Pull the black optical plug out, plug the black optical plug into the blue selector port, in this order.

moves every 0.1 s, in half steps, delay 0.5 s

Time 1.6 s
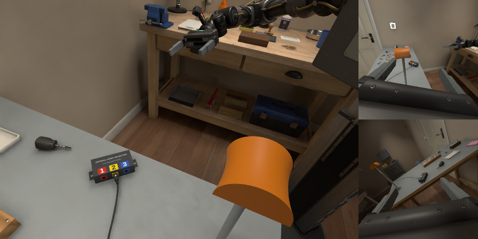C540 R510561407445518418424530558110e595550506 L557528272424519562565518574110e666535208

hold
R494498487502498500500
R484496463508492503495
R476494441511488506500e422480484
R472494432513486506500e411486474
R470494428515486507496e414516456
R468494421517484507500e413552429
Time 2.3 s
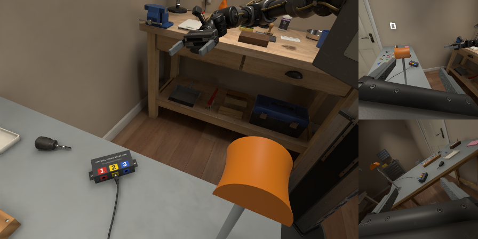C540 R510561407445518418424530558110e595550506 L557528272424519562565518574110e666535208

R465494412519480508496e404554412
R463494404521478508500e394532401
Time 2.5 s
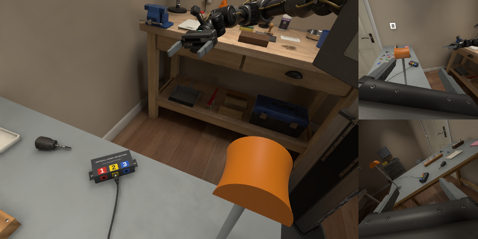C540 R508560402448519417421526556105e591550505 L557528272424519562565519574110e666535208

R459494399523476510496
R460494397525474511500
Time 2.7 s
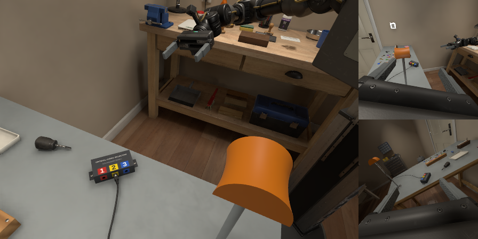C540 R505560394451522416418522553101e581548503 L556528272424519562565518574110e666535208

R462496398526472511496
R463498402526472511500
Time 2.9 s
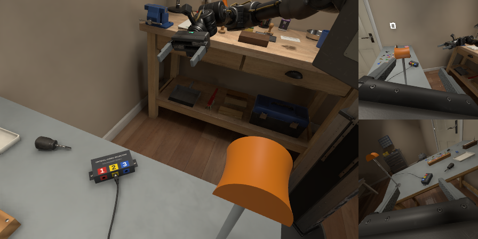C540 R502559386456526414415516549097e573553496 L557528272424519562565518574110e666535208

R464502408526474511495
R466504417526474511500
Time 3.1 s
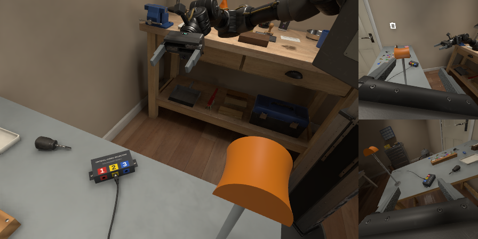C540 R498558376462531413410510543093e562557486 L557528272424519562565518574110e666535208

R468504421526474513496
R469506425526474513500
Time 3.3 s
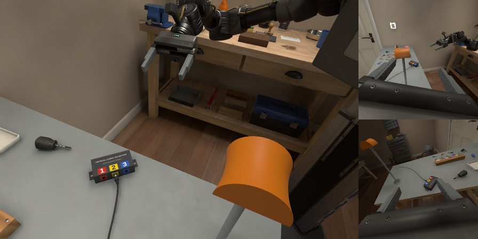C540 R493558365469538413406503535089e551557474 L556528272424519562565518574110e666535208

R472510430526474511497
R473510436526474511500
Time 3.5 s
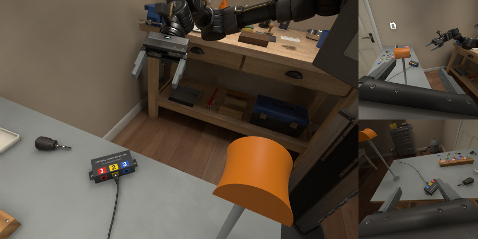C540 R489558354476545414403496524084e540553462 L557528272424519562565518574110e666535208

R476512441526474513500
R479514445526474513500e484416398
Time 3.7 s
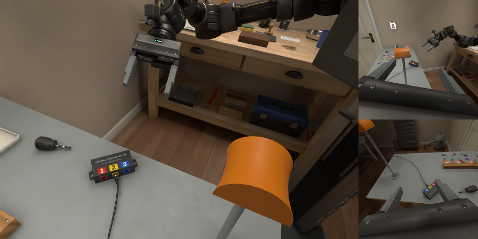C540 R486559346483552416401490514080e533548451 L556528272424519562565518574110e666535208

R480518452526474511500e493404393
R480516462525478511500e503410393
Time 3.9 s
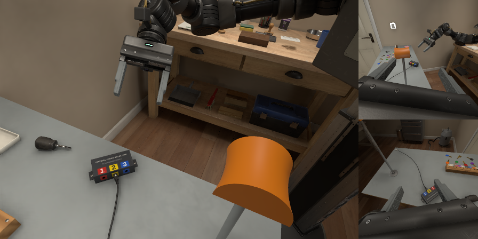C540 R482560338488559420401485503077e527541440 L557528272424519562565518574110e666535208

R483514470521482510500e512426399
R489512480517484509500
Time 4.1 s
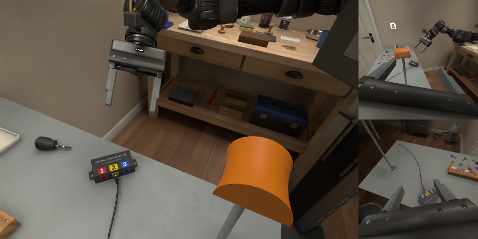C540 R479561331494566425402481492077e523534429 L556528272424519562565518574110e666535208

R492510488511488506500
R495502495508494503500
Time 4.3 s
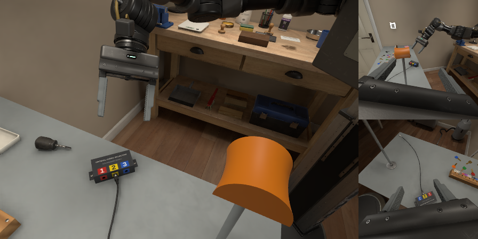C540 R478563325498572431404478480077e521525418 L556528272424519562565518574110e666535208

hold
hold
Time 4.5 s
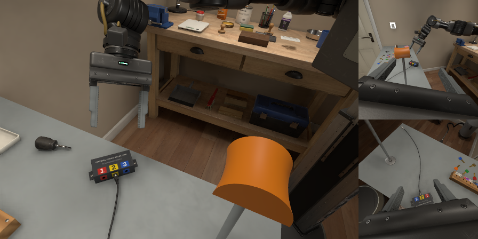C540 R476564321501578437407477470077e522515406 L556528272424519562565518574110e666536208

hold
hold
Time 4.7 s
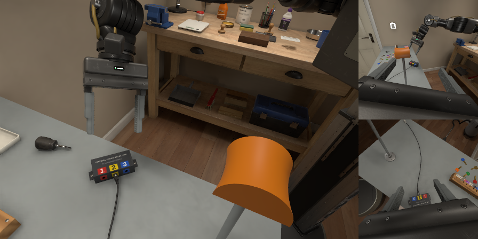C540 R475566319502581442410476464077e524509396 L557528272424519562565518574110e666535208

R500502500
R500510498e496512509 L500510500e502508500
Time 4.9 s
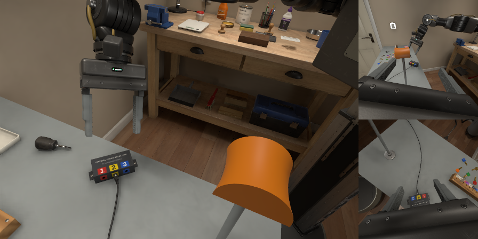C540 R474566319502582443411476462077e526507390 L557528272424519562565518574110e666535208

R500524500e496526509 L500524500e500524500
R500540502e497542506 L500540500e500542500
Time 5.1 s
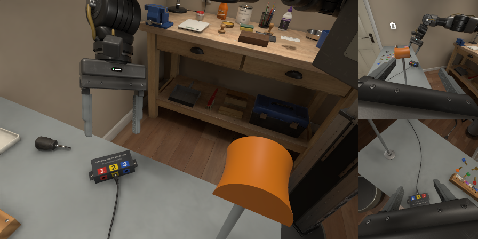C540 R474566319502582444411476462077e526507390 L557528272424519562565518574110e666535208

R498552500e500552502 L500550500e502550502
R500560498e500558502 L500558500e504554503
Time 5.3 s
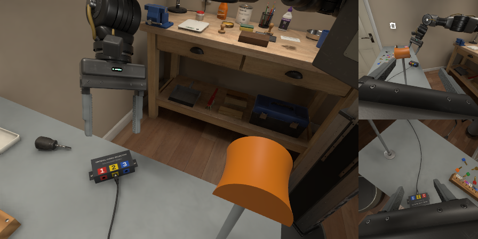C540 R474566319502582443411476462077e526507390 L557528272424519562565518574110e666535208

R500556500e500556502 L500556500e502552502
R500550500e500552502 L500552500e502548500
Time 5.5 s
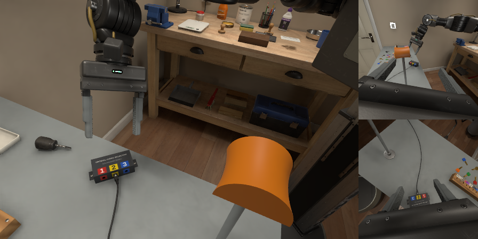C540 R474567319502583444411476462077e526507390 L557530272424519562565518574110e666536208

R500544500e500548500 L500546502e500546500
R500544500e500548500 L500544502e500546500
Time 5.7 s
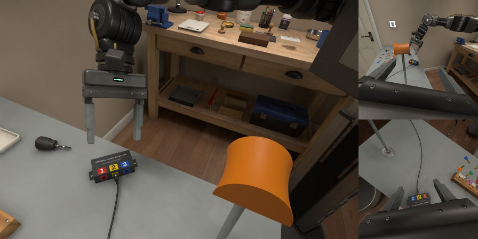C540 R474572319502582443411476462077e526512391 L557535272424519562565518574110e666540208

R500540500e500544500 L502538500e498544500
R500524500500500500500e500532498 L500524500e498534500
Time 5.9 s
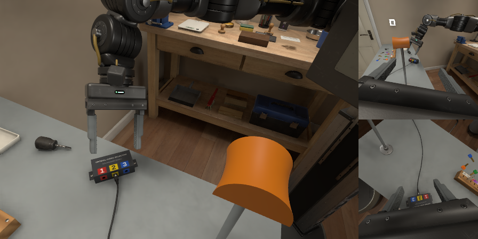C540 R474579319502582443411476462077e526518391 L557541272424519562565518574110e666546208

Re498514498 L500510500
hold
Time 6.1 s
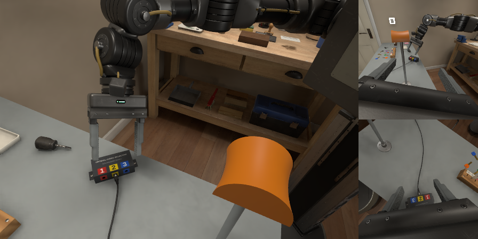C540 R474584319502582443411476462077e526523391 L557546272424519562565518574110e666551209

R502500502
hold
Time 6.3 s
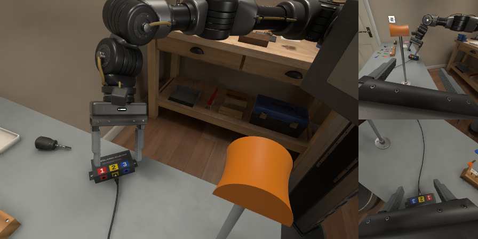C540 R474589319502582443411476462077e526528391 L557551272424519562565518574110e666556209

hold
R500508498501500494494
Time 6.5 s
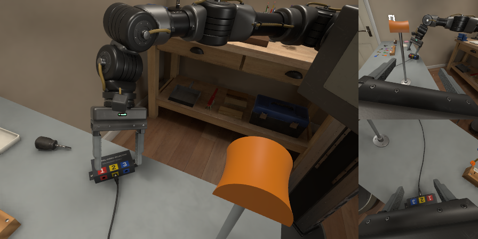C540 R474591319502582443411476462077e526532391 L556553272424519562565518574110e666560208

R496500499504502491486
R487490494504502491500
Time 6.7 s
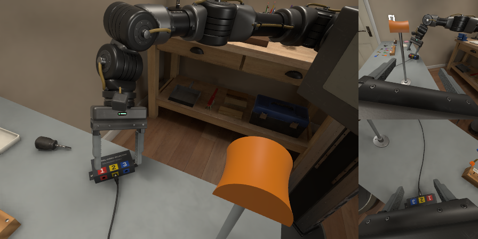C540 R474590319502582443411476462077e526532391 L557553272424519562565518574110e666560208

R488486498504500489492
R491494504505500485500
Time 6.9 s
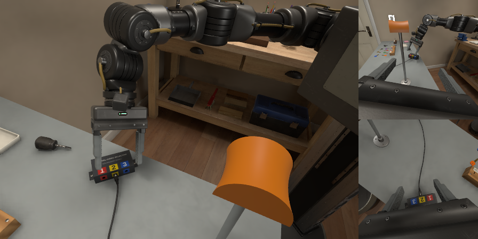C540 R474591319502582443411476462077e526532391 L557553272424519562565518574110e666560208

R493494507507500485495
R493496503506500487500 L500500502
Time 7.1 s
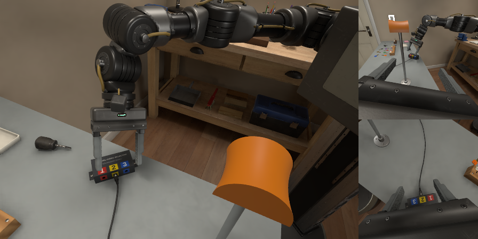C540 R474592319504583444410479462069e527532388 L556553272424519562565518574110e666560208

R498498500506498489500
R500500500
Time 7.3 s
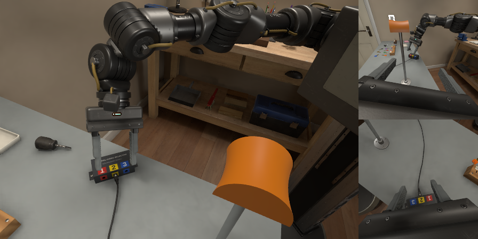C540 R473590318507583445409482462057e530530381 L557553271424519562565518574110e666560208

hold
hold
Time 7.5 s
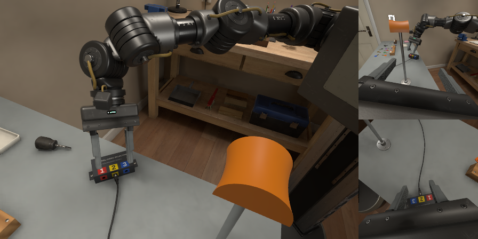C540 R472589319512584447408489462050e531531379 L557553272424519562565518574110e666560208

hold
hold
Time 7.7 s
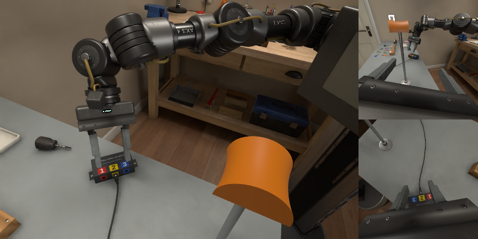C540 R471589319516585449408494461050e531533378 L557553272424519562565518574110e666560208

R500510500 L500510500
R500526500e500528498 L500526500e502522500
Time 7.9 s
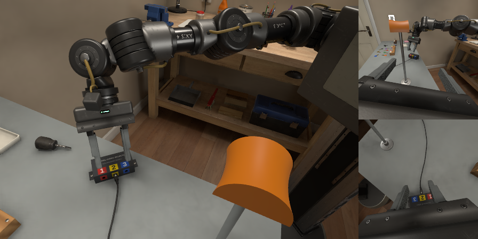C540 R472589319518585450408496461050e531535378 L557553272424519562565518574110e666560208

R500542500e500546498 L500542500e500542500
R500554500e500556500 L500554500e500552500
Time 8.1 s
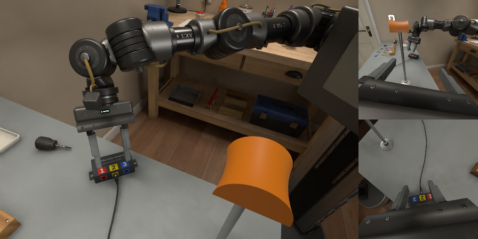C540 R472589319518585450408496461050e531535378 L557553272424519562565518574110e666560208

R498552500e500552502 L500552500e502550500
R500548500e500550502 L500548502e500548500
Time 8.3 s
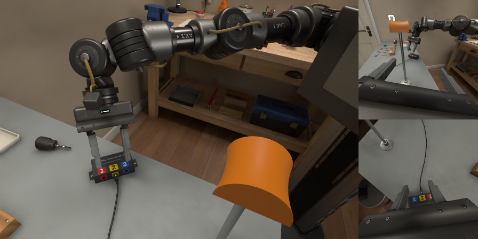C540 R472589319517585450408496461050e531535378 L557553272424519562565518574110e666560208

R502542502e500546500 L500542502e498546500
R502532500e500538500 L500530500e496540499
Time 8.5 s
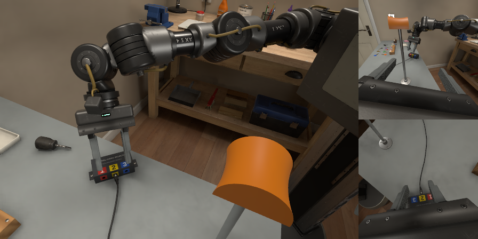C540 R472592319517585450408496461050e531537378 L557557272424519562565518574110e666562208

R500514500 L500514500
hold
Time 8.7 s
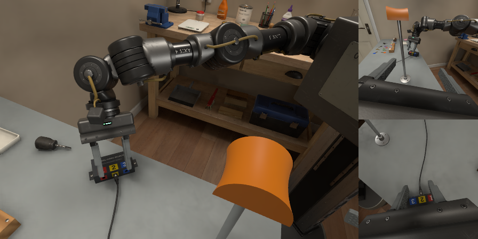C540 R471598319518585450408496461050e531543378 L557563272424519562565518574110e666567209

hold
hold
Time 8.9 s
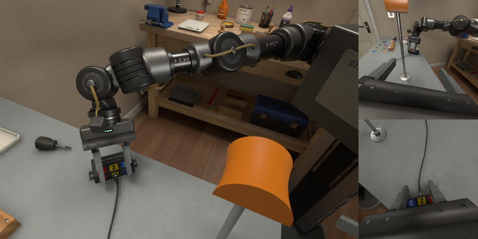C540 R471603319517585450408496461050e531548378 L557568272424519562565518574110e666573209

hold
R498510500500500498480
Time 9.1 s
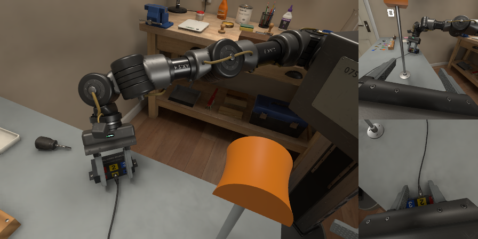C540 R471606319517585450408496461050e531553378 L557571272424519562565518574110e666577208

R496516501500500498469
R497518504e494508509
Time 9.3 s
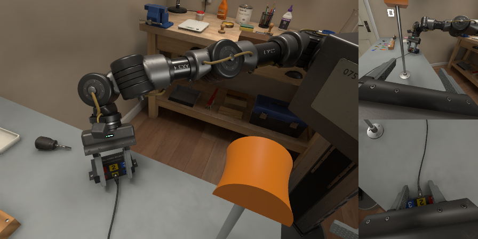C540 R471606319517585450408496461050e531553378 L557570272424519562565518574110e666578208

R497512504e492496511
hold
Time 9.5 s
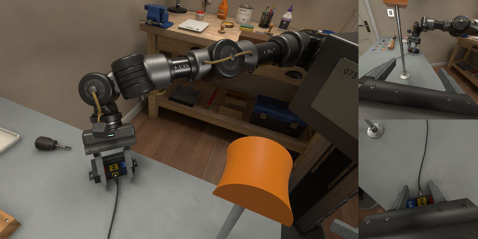C540 R472606319517585450408496461050e531553378 L557570272424519562565518574110e666578208

hold
hold
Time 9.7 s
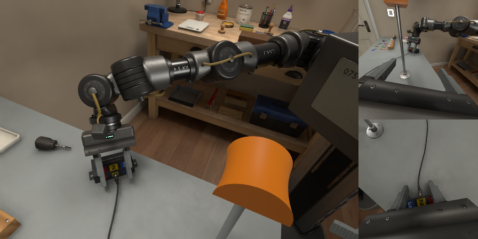C540 R471607319518585450408496461050e531554378 L557571272424519562565518574110e666578208

R500500500500500500481
hold
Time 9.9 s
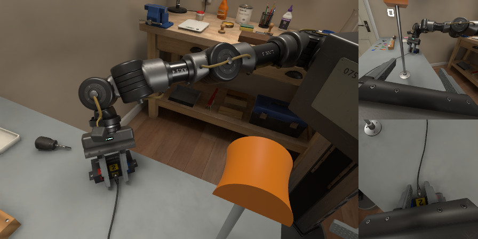C540 R471609319518585450408497461025e531555379 L556571272424519562565518574110e666578208

hold
hold
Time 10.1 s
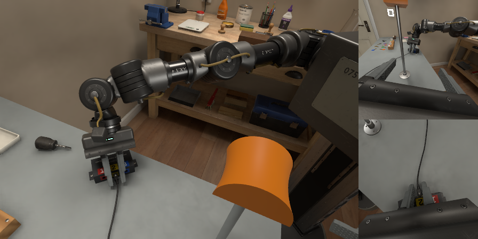C540 R471609320518585450408497461019e530555379 L557571272424519562565518574110e666577208

hold
hold
hold
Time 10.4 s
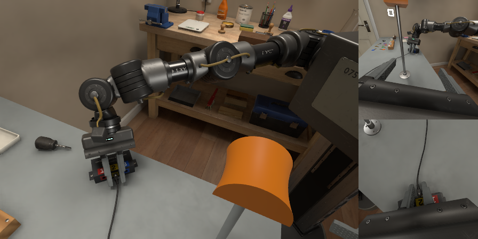C540 R471609320518585450408497461019e530555379 L557571272424519562565518574110e666577208

hold
R501500494
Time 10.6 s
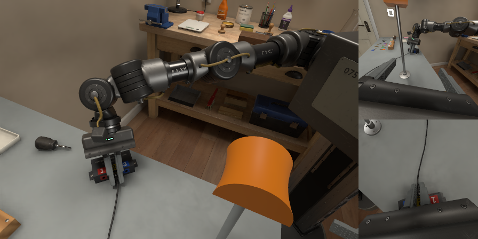C540 R471609320518585450408497461009e530555379 L557571272424519562565518574110e666577208

R504500489
R507500483e501496496
R510500479e501494496
R510500477e503498496
R510500477e503504492
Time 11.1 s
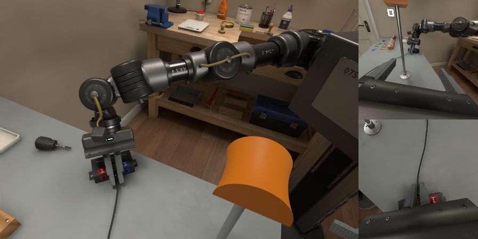C540 R471609320518585450408497461009e530555379 L557571272424519562565518574110e666577208

R504500491e500500500
hold
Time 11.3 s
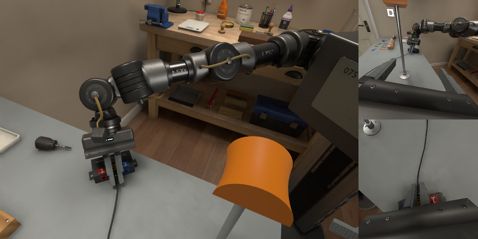C540 R471609319518585450408497461009e531555379 L556571272424519562565519574110e666577208

L500500502
R500500500
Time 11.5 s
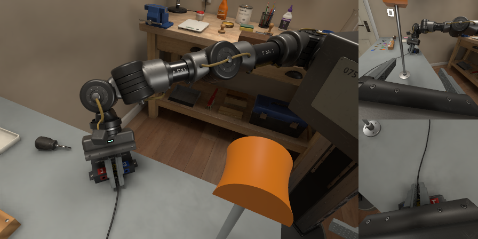C540 R472609317518585450408497461009e531554379 L556571272424519562565518574110e666577208

hold
R502500500
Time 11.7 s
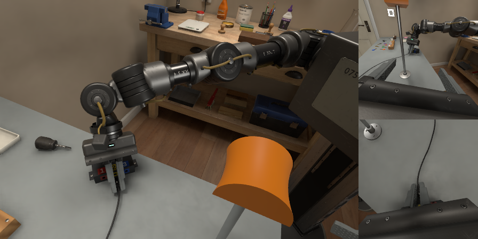C540 R473609315518585450408497460009e531554378 L557571271424519562565518574110e666577208

R504500501500500498500e503504492
R510500502e509500485
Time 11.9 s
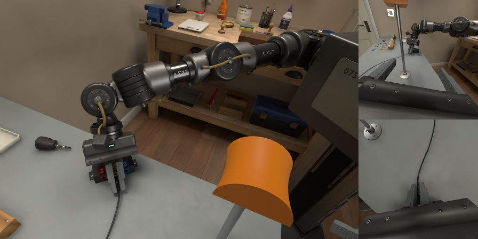C540 R473609315518585450408497461009e531554378 L557571272424519562565518574110e666578208

R517502507501502496500e504478501
R524500513503500496500 L500500500
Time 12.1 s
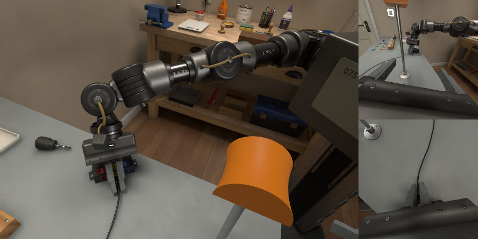C540 R473609315518585450408497461009e531554379 L557571272424519562565518574110e666577208

R521496516
R519498518503500496500
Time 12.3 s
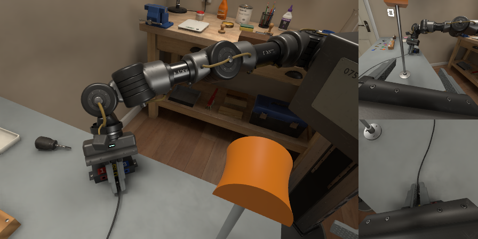C540 R473609315518585450408497461009e531554379 L557571272424519562565518574110e666577208

R514498515
R506498509
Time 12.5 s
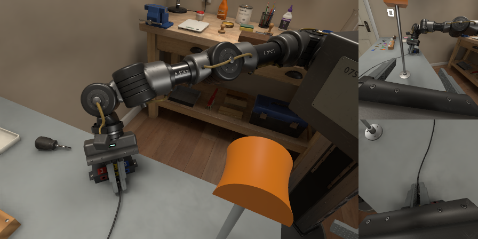C540 R474610315519584450408497461009e531554377 L557571272424519562565518574110e666577208

hold
hold
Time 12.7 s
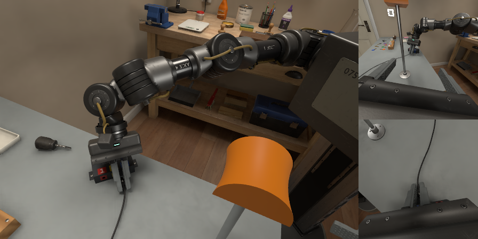C540 R476610317520585450408499461009e531550379 L557571272424519562565518574110e666577208

hold
R499500504
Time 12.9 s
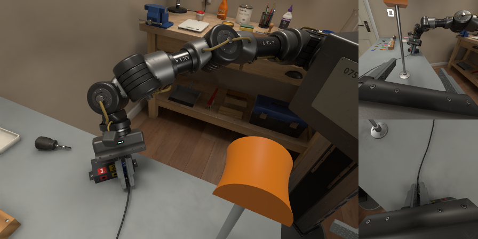C540 R478609319521585451408500462009e529546382 L557571272424519562565518574110e666577208

R497500506
R497500508
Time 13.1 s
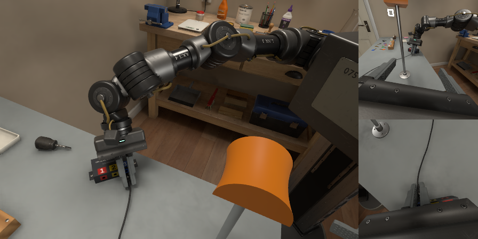C540 R479609319521585451408501461009e529545384 L557571272424519562565518574110e666577208

R499500508
R496500509
R496500511
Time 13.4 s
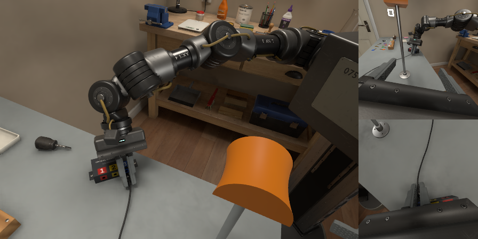C540 R479609319521585451408501461009e529545384 L557571272424519562565518574110e666577208

R493500515
R493500517
